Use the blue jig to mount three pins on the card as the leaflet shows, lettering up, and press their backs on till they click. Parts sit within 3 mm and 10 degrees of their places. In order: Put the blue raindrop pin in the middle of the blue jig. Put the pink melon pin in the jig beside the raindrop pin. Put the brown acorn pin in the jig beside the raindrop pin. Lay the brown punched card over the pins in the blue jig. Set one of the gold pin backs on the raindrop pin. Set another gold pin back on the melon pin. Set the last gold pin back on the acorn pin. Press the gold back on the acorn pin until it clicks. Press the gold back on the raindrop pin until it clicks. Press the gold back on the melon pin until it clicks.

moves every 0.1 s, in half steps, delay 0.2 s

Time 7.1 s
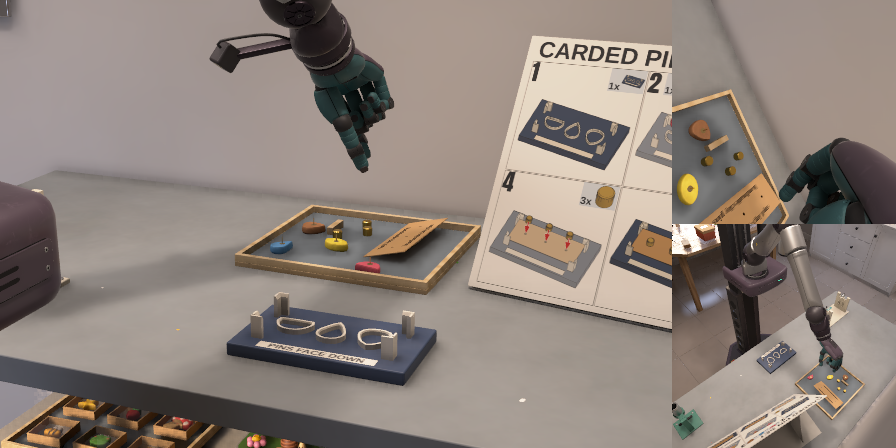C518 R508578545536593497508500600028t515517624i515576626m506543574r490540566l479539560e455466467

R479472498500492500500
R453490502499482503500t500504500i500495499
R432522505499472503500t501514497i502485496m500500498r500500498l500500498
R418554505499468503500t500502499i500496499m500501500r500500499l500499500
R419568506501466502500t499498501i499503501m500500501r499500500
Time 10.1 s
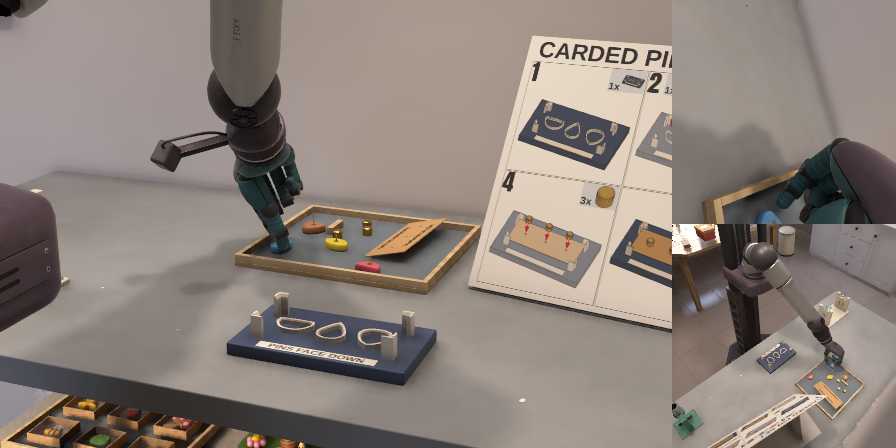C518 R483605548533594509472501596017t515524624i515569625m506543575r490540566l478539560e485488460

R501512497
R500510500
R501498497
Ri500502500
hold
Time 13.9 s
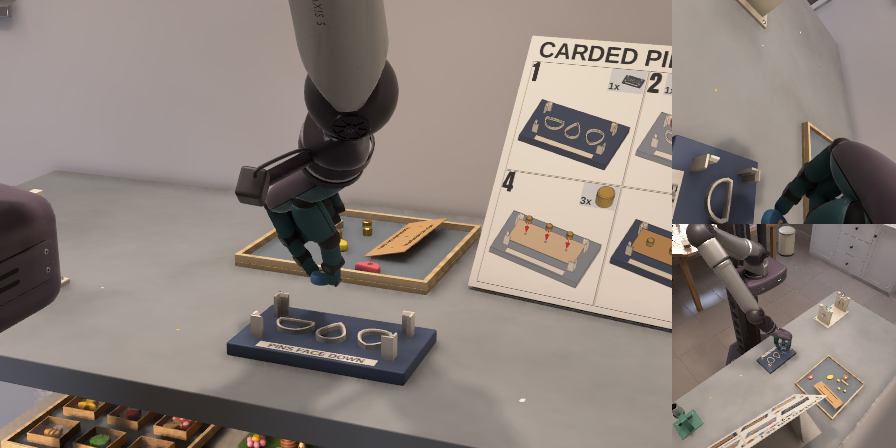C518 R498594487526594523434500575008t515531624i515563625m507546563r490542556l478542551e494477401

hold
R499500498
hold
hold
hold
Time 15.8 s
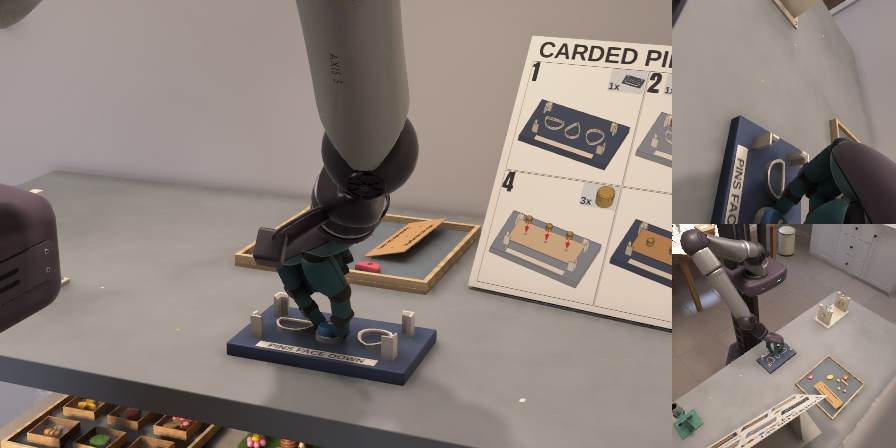C518 R499603480525594523432500573008t515531624i515563625m507546563r490542556l478542551e498485396

R500498500t501505499i501495499
R500496500t499500500i500499500
R498494501t500498500i500502500
R497490499t500496500i500504500
R497482499t500489500i500510500m500500502r500499502l500499501
R498472501t500489500i500510500m500498506r500497503l501497503
R501458511498498501500t500492500i500507500m500498507r500499506l500499504
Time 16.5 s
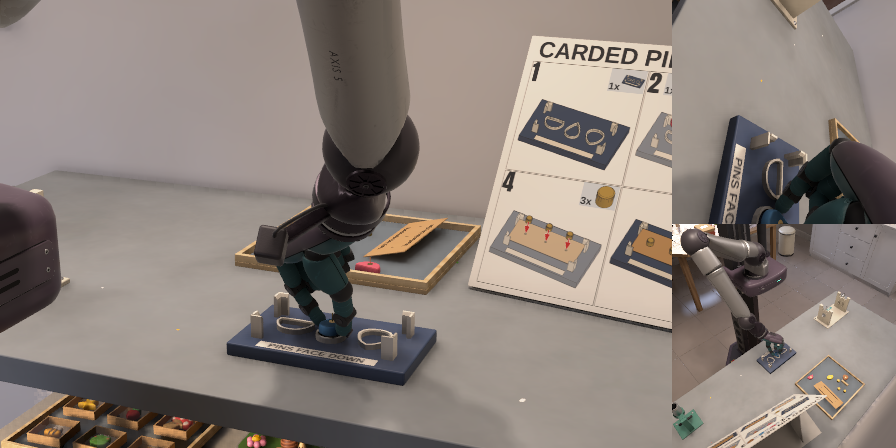C518 R499602481525594523432500573012t515529624i515566626m507546563r490542556l478542551e498484397

R504448527t500497500i500502500m500498508r500499504l500499503
R511452561495492504500m499500506r500500503l501499506
R517464594493488508500r500500502
R523480617491486509500r500500502
R526492623491486509500m500500501r500500502
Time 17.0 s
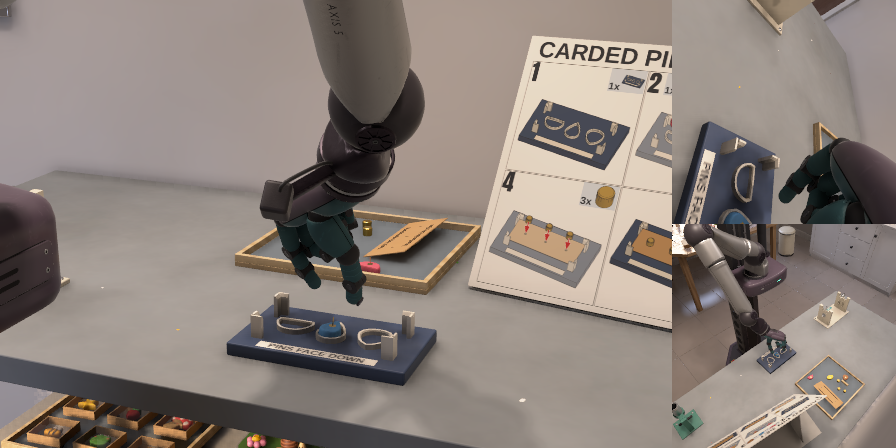C518 R500594485524594523431500572026t515519624i515575626m507543572r490540562l478539556e494477401

R524502623491486509500r500500502e508534626
R524510623491484509500r500500502
R524518623492484506500
R522526615492486506500
R516532587493490503500
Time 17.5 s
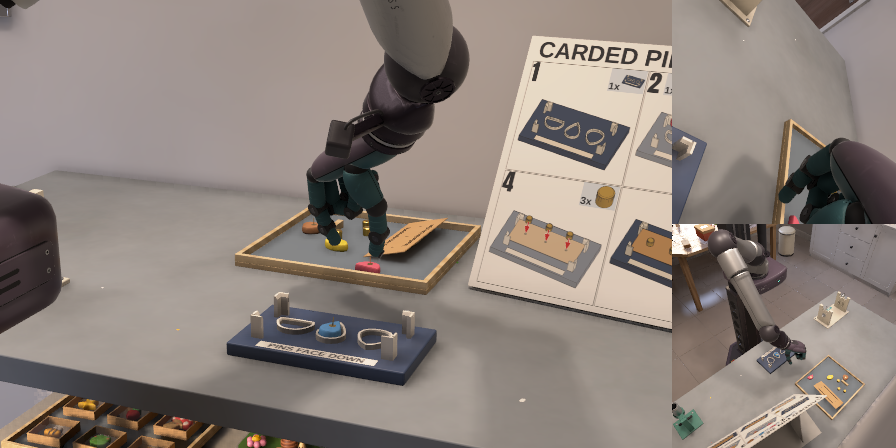C518 R506593512514597518423500564026t515518624i515575626m506543574r490540565l479539559e496481429

R509534558495494503500
R504524527
hold
hold
hold
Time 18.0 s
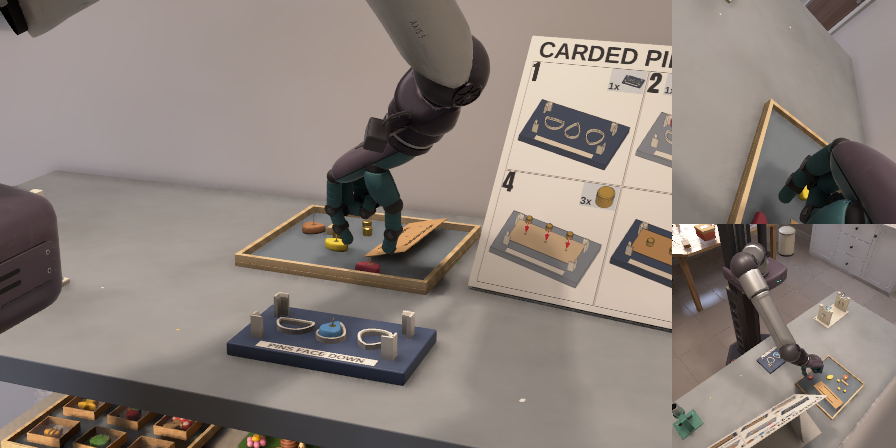C518 R510599530510599513418500558026t515518624i515575626m506543574r490540566l479539559e497495447

hold
R499510498502496499500
R498520496502492499500
R498528496500492500500
R499526498
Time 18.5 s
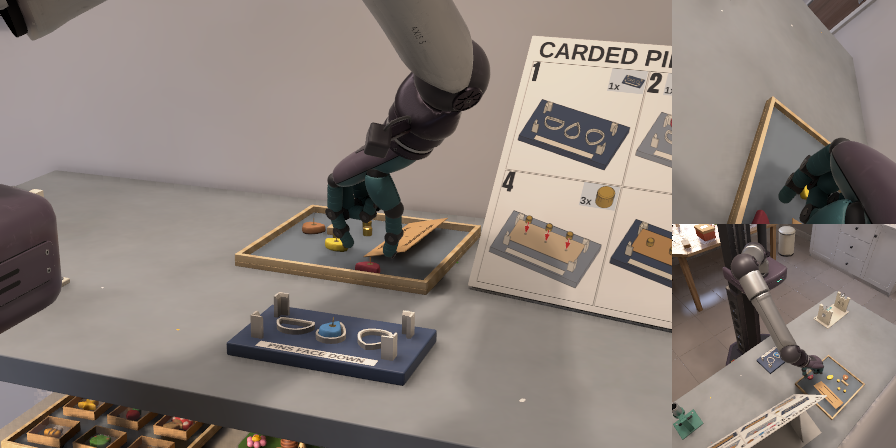C518 R510601530510598514418500557026t515518624i515575626m506543574r490540566l479539559e497496447

R497520499
R497514499
hold
R499502498
hold
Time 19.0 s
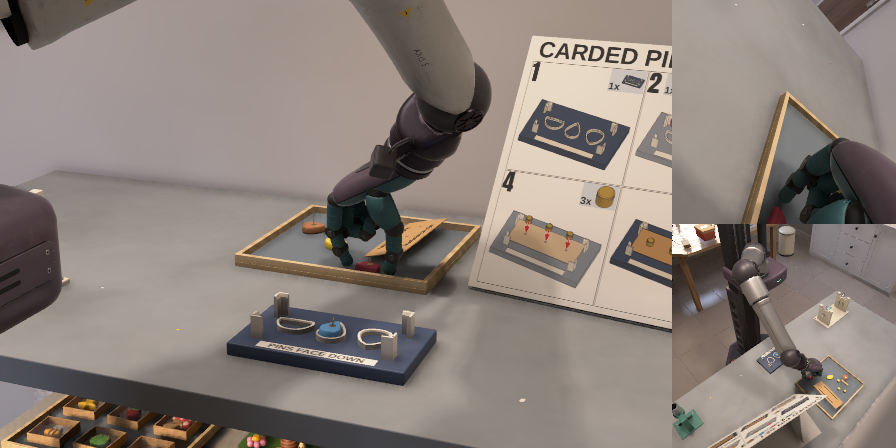C518 R510606530509599514416500554026t515518624i515575626m506543574r490540566l479539559e498500448

hold
Rt500505500i500494500
hold
Rt500505500i500494500
Rt500505500i500493500
Rt500504500i500493500
Rt500505500i500492499
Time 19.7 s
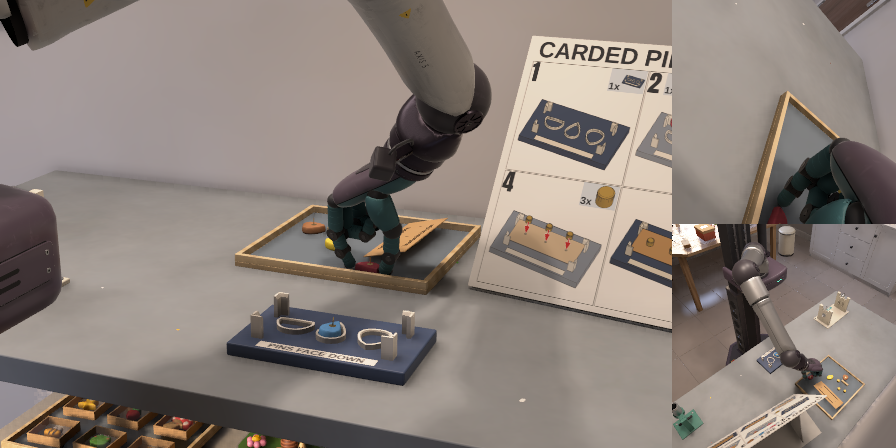C518 R510606530509599514416500554019t515524625i515571626m506543574r490540566l479539559e499500448

Rt500502499i500494498
Rt500506498i501491497m500500499r500501499l500501499
Rt501511497i502487497m500500497r500500497l500500497
Rt501513497i502488497
R497496499m500500497r500500497l501500497
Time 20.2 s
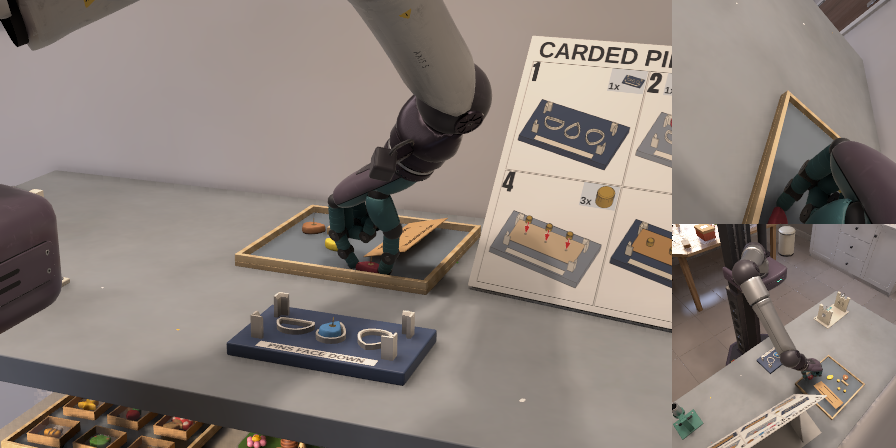C518 R510606530509599514416500554016t515525624i515567625m506543574r490540565l479539559e499500448

R497492499m500500497r500500497l501501497
R499484498m500500497
R499474498m500500497r500500497l500500498
R497462495500506500500m500500497l500500498
R493452490500518500500m500500497r500501497l500500498
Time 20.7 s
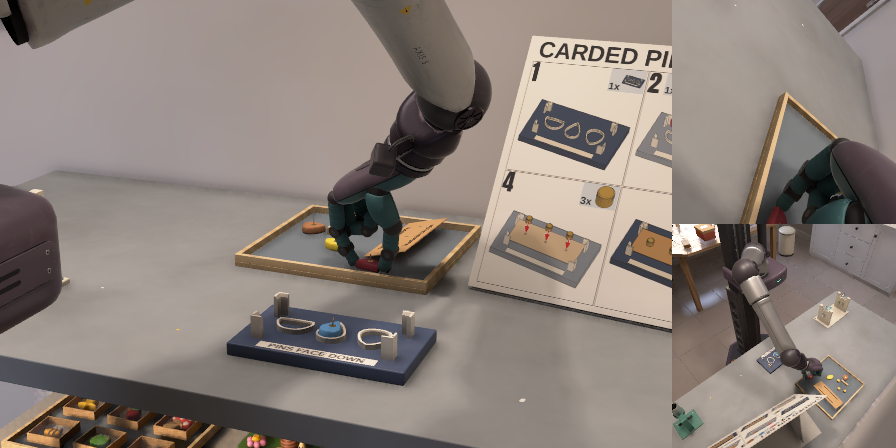C518 R510604530509599514416500554015t515525624i515566625m506543569r491540560l479540554e498500448

R489452481500538500500
R484460470500558500500m500500497l500501499
R481472463500572500500t502513497m500501498r499501499
R479480459500578500500
R479488459500580500500
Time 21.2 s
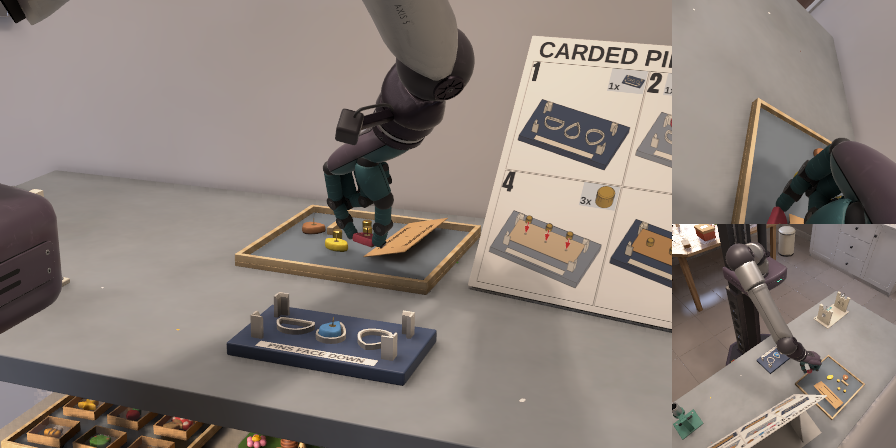C518 R508596526513599511432500574015t515525624i515566625m506544564r491541557l479540552e496488442

R482492460500580500500t501512497m500501499r500501499l500501499
R480494461502580499500
R482494460501580497500
R482496460499580498500e473466499
R482496460499580498500
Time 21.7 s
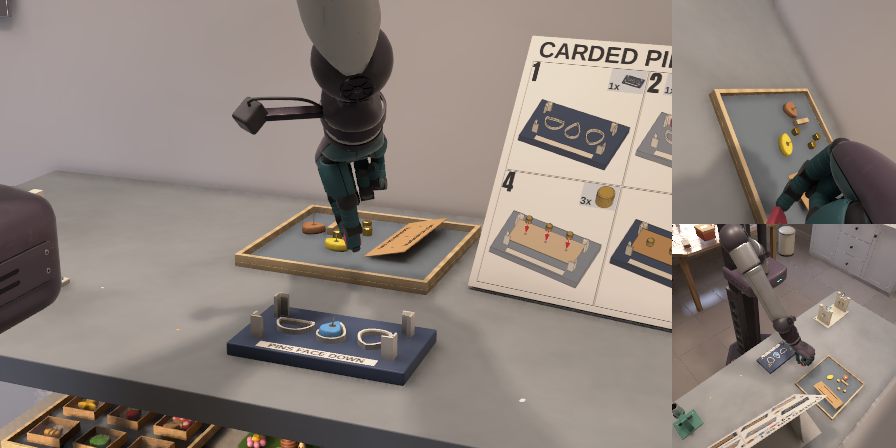C518 R504593517517599502488500599016t515526624i515567625m506545563r490542556l478542551e490475434

R482498460500580500500
R482498460499580498500
R483500459499580498500
R482500462497580499500e475492540
R484502461498580501500
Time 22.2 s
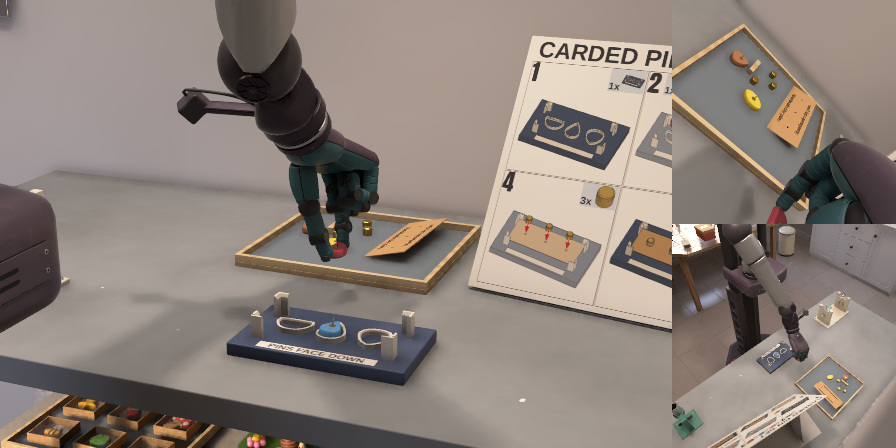C518 R500593508515599492548500588016t515526624i515567625m506545563r490542556l478542551e485469435

R484502461498580501500
R483504459499580498500
R482504460499580498500
R482506462499580498500e497518537
R484506461498580501500
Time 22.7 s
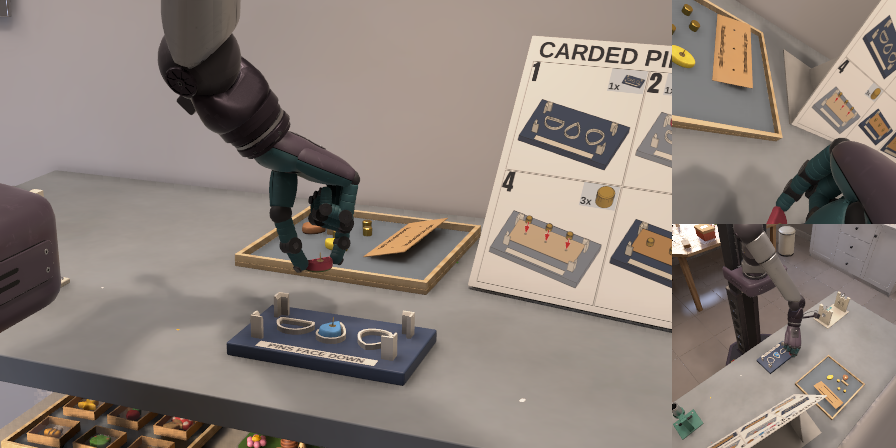C518 R496594499507599485590500543016t515526624i515567625m506545563r490542556l478542551e480468444

R484510461498580501500
R484514461498580501500
R487520466500572500500
R490526474500556500500
R494524483500534500500
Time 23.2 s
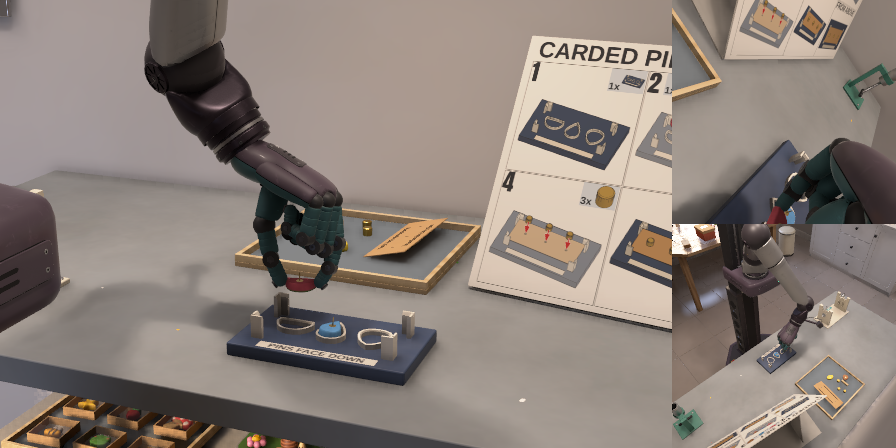C518 R492596490497598483599500483016t515526624i515567625m506545563r490542556l478542551e480472450

R498514490500516500500
R498504496500506500500
R499500498
hold
hold
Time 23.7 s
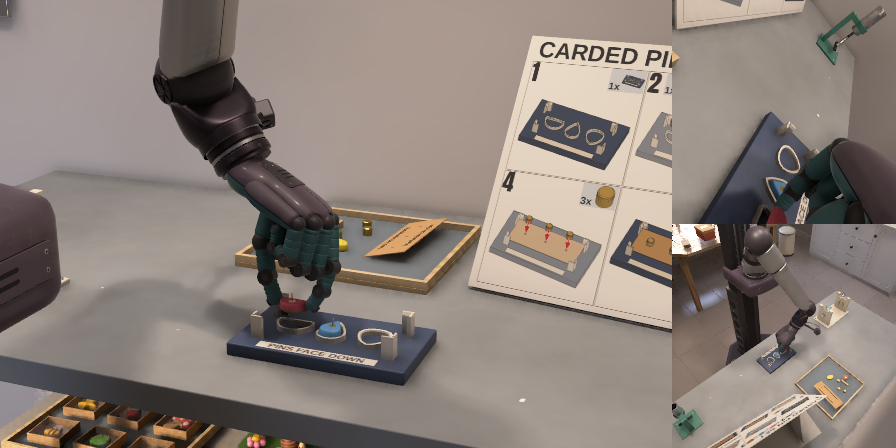C518 R491599487494599484593500463016t515526624i515567625m506545563r490542556l478542551e482477454

hold
R500506496500492500500
R500512496500486500500
R499516494500486500500
R500516496
R501512497500496500500
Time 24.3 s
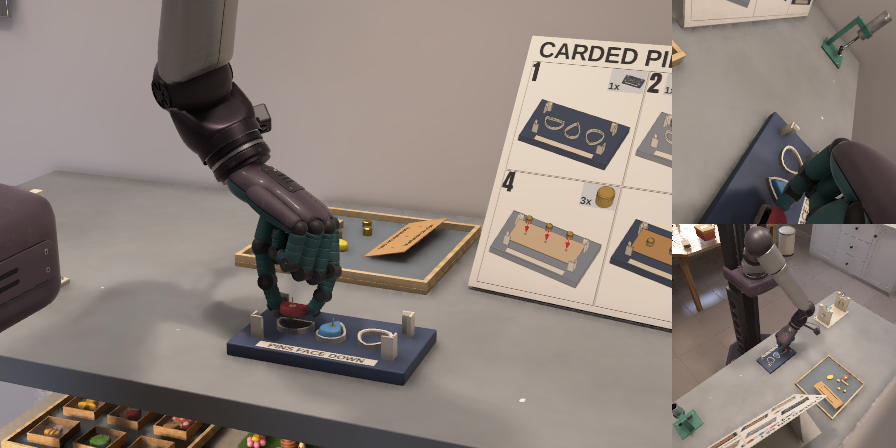C518 R491601487494598483595500467016t515526624i515567625m506545563r490542556l478542551e482477454

R499508498
hold
hold
hold
Rt500509498i501492498r500501500
R499496498t500503499i500497499
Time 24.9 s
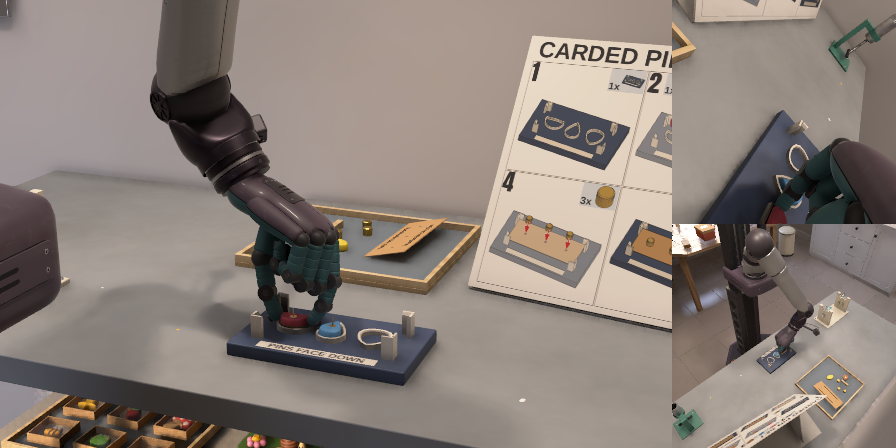C518 R491603487495598483595500470016t515526624i515567625m506545563r490542556l478542551e482478455

R499494498t500499500i500501500r500499500
R499490498t500497500i500503500r500499500
R499482498t500496500i500504500
R500472500500498500500
R499460512502492499500t500498500i500503500m500499503r500499502l500499501
R500452529505482497500m500498507r500499503l500499503
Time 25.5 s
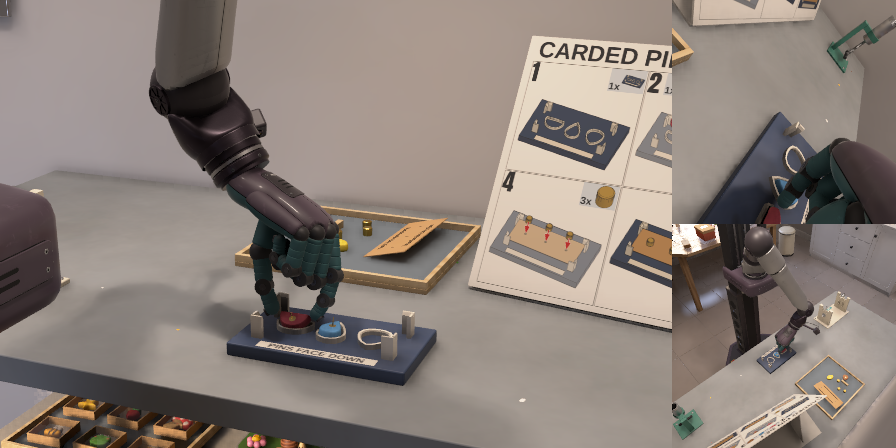C518 R491601487495598483595500470021t515522624i515571625m506545563r490542556l478542551e482477454

R497454561511462491500m500498507r500499507l501497504e479472492
R496462588517444484500m500499507r500499506l501499506e477482508
R493478604522434477500m500500505l500500504e480494523
R493486609525432473500m500500502r500500503l500500503e482504528
R494494611529432476500m500501502l500500502
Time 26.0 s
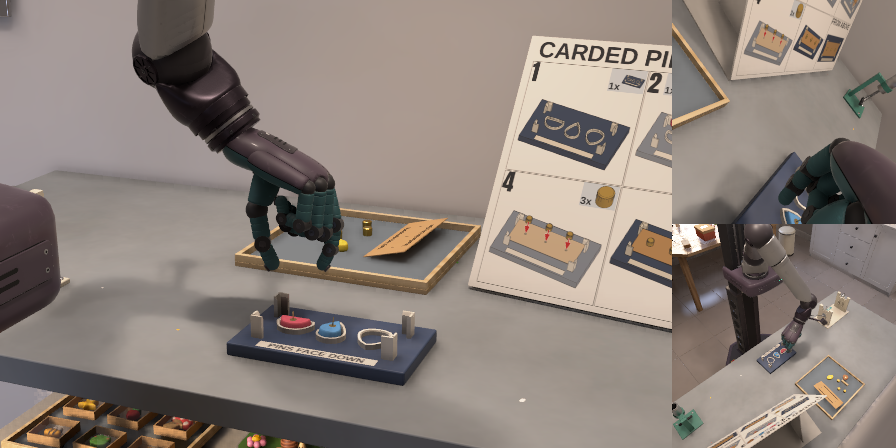C518 R491592499505599490600495495022t515521624i515573625m506543571r490540563l479539556e478471452

R496498610529430482500r500500502
R499502613528430494500l500500501
R502506614525428506500
R505506617519428518500
R509508615511426528500
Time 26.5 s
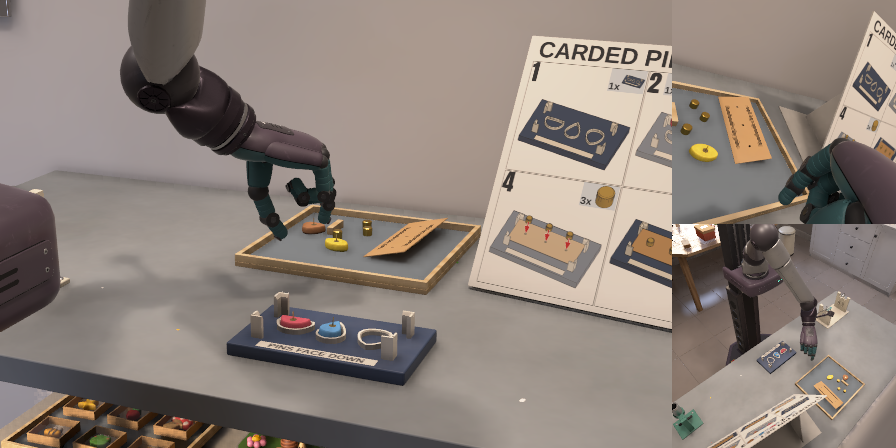C518 R492591525516597516588478543023t515521624i515573625m506544574r490540566l478539559e477474456

R511510614500426533500
R511512616494426536500
R510514618494426534500
R507518616495428531500
R505524592497442521500
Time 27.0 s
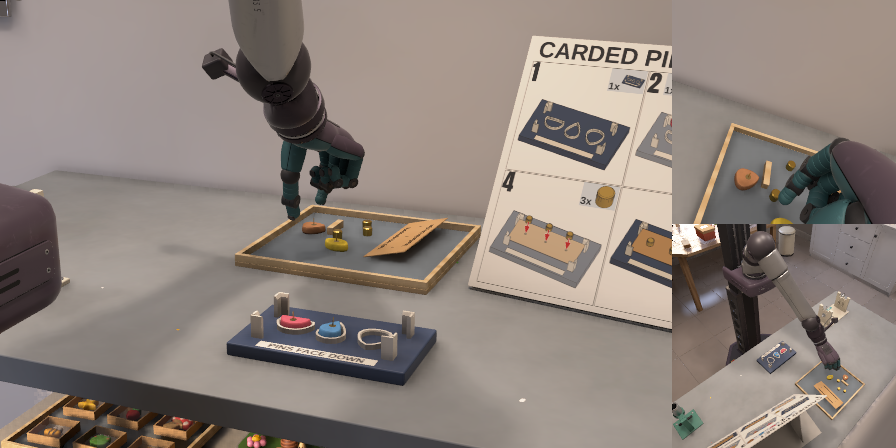C518 R492594552483597520555493583023t515521624i515573625m506544574r490540566l478539559e482480457

R503530560498460514500
R501524530502478508500
R501512511
hold
hold
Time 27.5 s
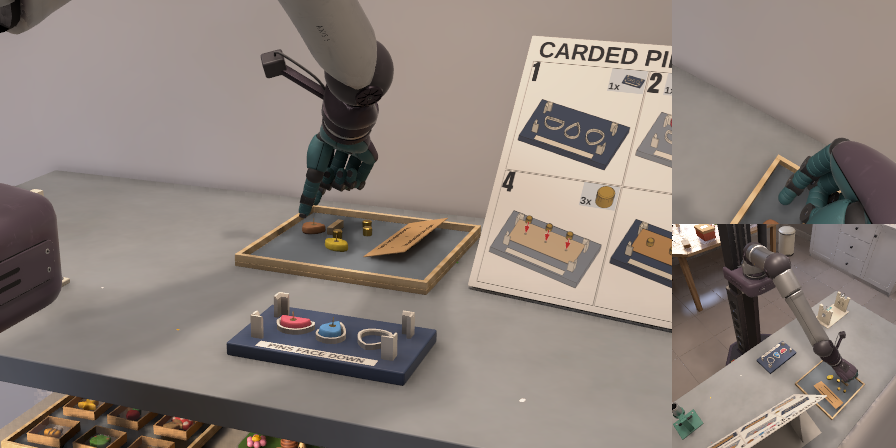C518 R493599568465593508523500597023t515521624i515573625m506544574r490540566l478539559e481497471

hold
R499510498500498500500i500499500
R499522498500496500500t501504499i501495499
R499530498500494500500t500500501i500499500
R501528497t500504500i500496500
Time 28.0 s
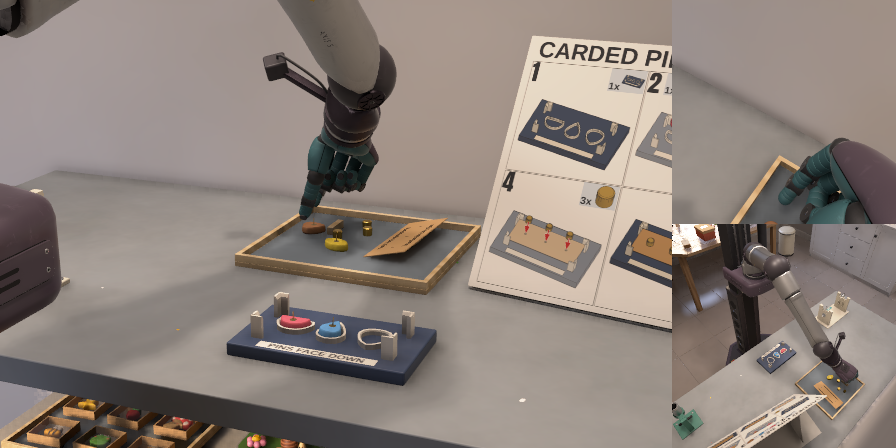C518 R493600568465593508523500597023t515521624i515573625m506544574r490540566l478539559e482498471

R501520497t500499501i500502501
R498514496i500501500
R499506498
Rt500499500
hold
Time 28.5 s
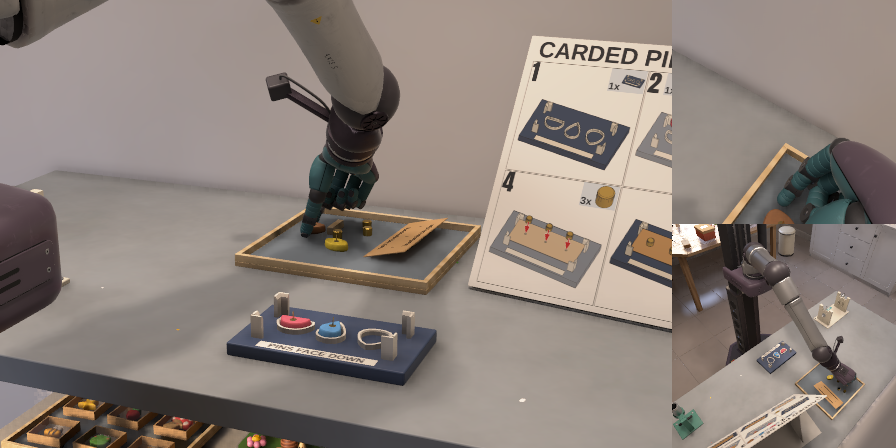C518 R493606567464593507520500598021t515522625i515572626m506544574r490540566l478539559e483503472

hold
Rt500506500i500495500
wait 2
Rt500506500i500495500
Rt499506500i500495500
Rt499507499i500495500
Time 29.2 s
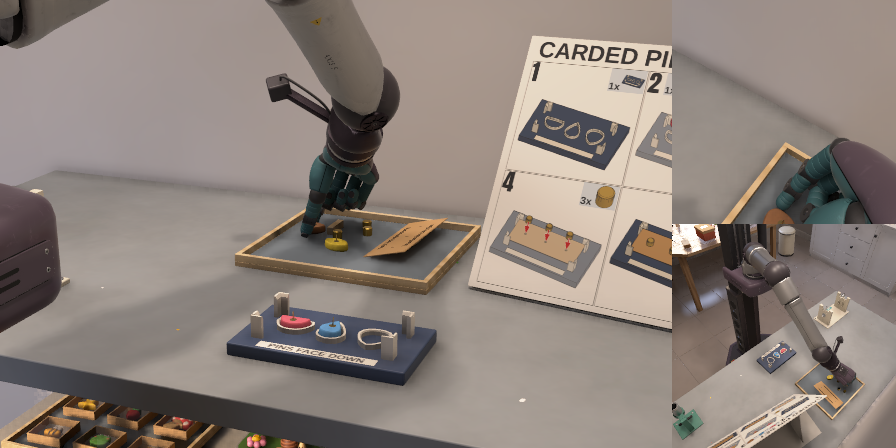C518 R493606567464593507520500598015t516526625i515568625m506544574r490540566l478539559e483503472

Rt499505498i500498499
Rt500509497i501494498m500500499r500500499l501500499
Rt500512497i501489497m500500497r500500497l501500497
Ri501490497
R499496498t500507499i500494499m500500497r500500497
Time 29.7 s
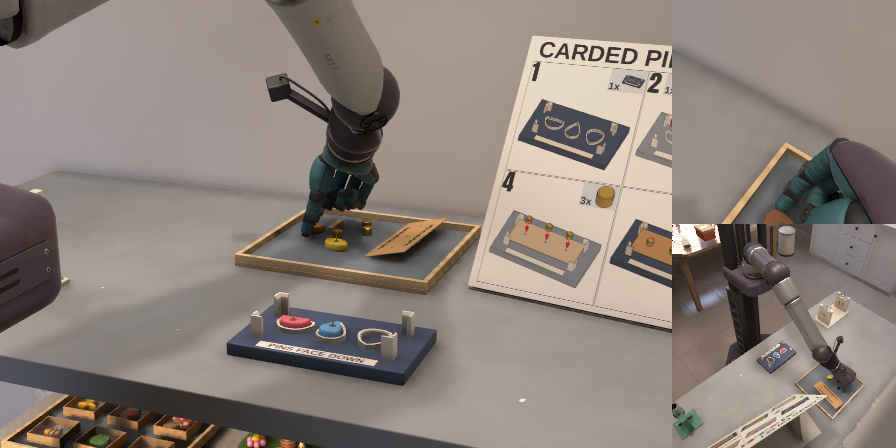C518 R493606567464593507520500598012t515528625i515565625m506544574r490540566l479539559e483504472

R499492498t500506499i501495499m500500497r500500497l500500498
R499484498m500500497
R499474498m500500497r500501498l500501498
R500462491500504500500
R504452474500512500500
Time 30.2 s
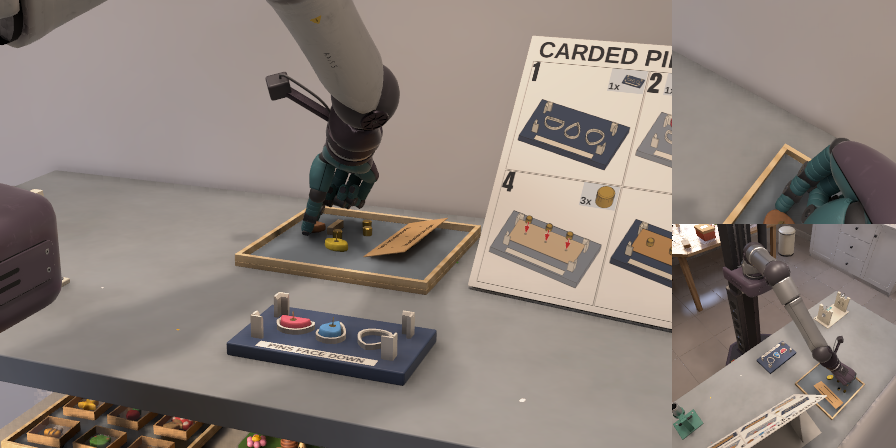C518 R493605568464593507520500598012t515528625i515565626m507544569r491540561l479539555e483503472

R511448447500530500500
R518454410500552500500
R523466382500568500500t501506498r499501499
R524480366498574501500t501507498i501492498m500500499
R522490362498576501500t501508498i501491498m500500498r499501498l500501499e548460383
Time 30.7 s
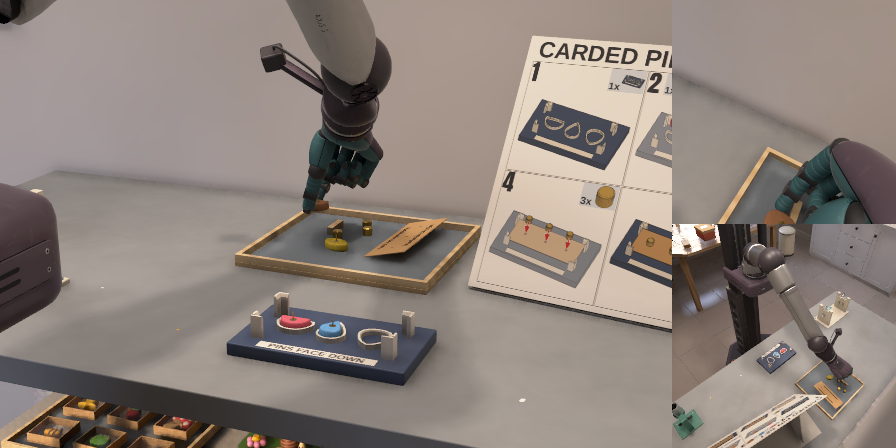C518 R495596560466593513536500593012t515528625i515565626m507544567r491541560l479540554e483489464

R522494362498578501500t501510498i501490497m500500497r500501498l500501498
R522496362498578501500t501511498i501489497r500501498
R521498365499578498500t502512497i502488496m500501498r500501498l500501498
R520502367499578498500i502489497r500501498
R520504367500578500500m500501499e504488456
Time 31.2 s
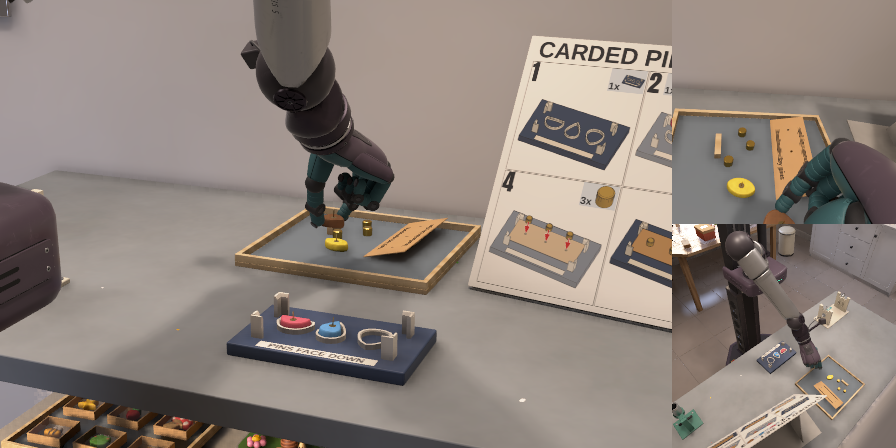C518 R500593531479593530582500557011t515528625i515565625m507544564r490542558l478541552e492479439

R523506368500578500500e502490466
R523508368498578501500e502494475
R522512371498578501500e503500483
R521518374498578501500
R519526388500568500500
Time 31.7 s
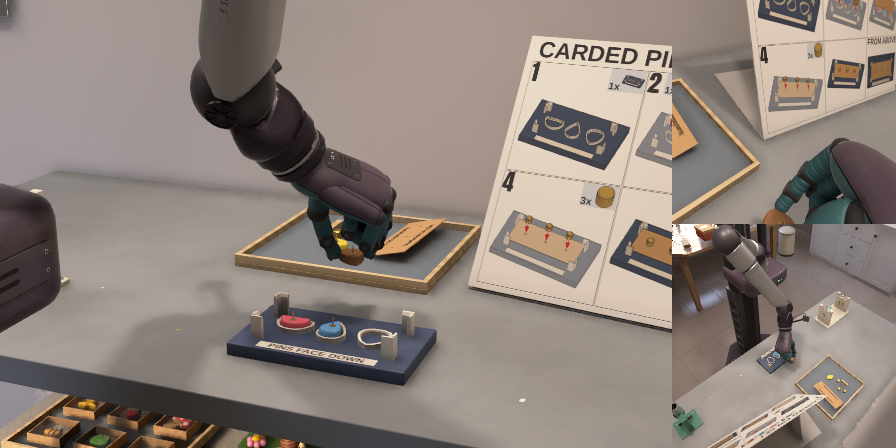C518 R506593501500593537600500501012t516529625i516565625m507545563r490543556l478542551e493477428

R514532416500552500500
R508530450500532500500
R503518479
Rt501508498i501492498
Rt500505499i500495499m500499501r500500501l501499501
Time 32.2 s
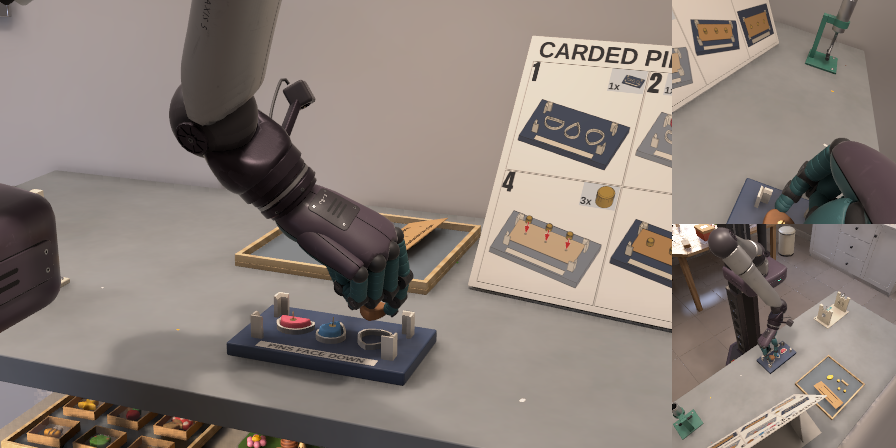C518 R510598479516593533590500456012t516529625i516565625m507545563r490543556l478542551e495480426

Rm500499502r500499502
Rm500499503l501499502
R499502498500502500500r500499502
R499510498500504500500
R498516496500504500500
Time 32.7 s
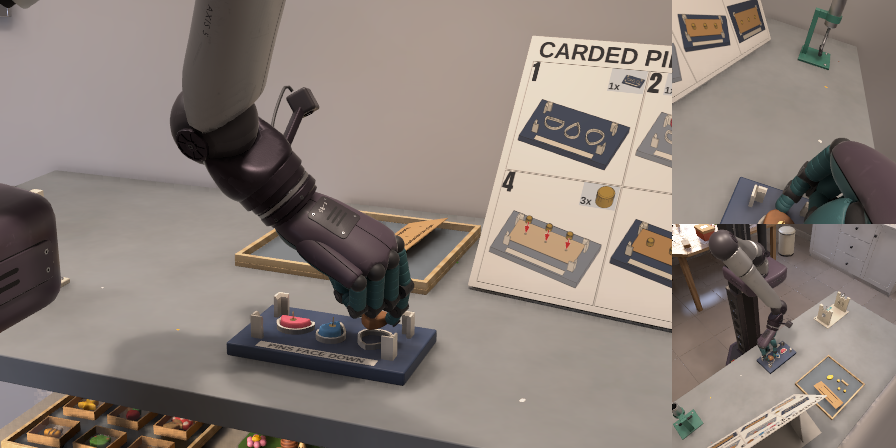C518 R510599478516593532589500454012t516528625i515565626m507544565r490542558l479541552e496480427

R498518496500504500500
R498514496
R499510498
hold
hold
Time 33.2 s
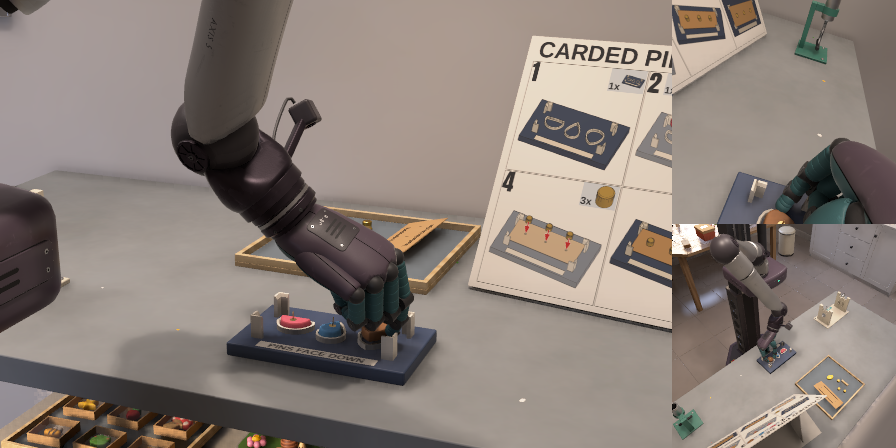C518 R510603478517593532588500452012t516528625i515565626m507544566r490542559l479541553e497483428

hold
Rt501504499i501495499m500500501l500500501
R497498499t500501500i500498500l500500501
R499494498t500499500i500501500m500500499l500500499
R499490498t500497500i500503500m500500499l500500499
R499482498t500495500i500505500e497490488
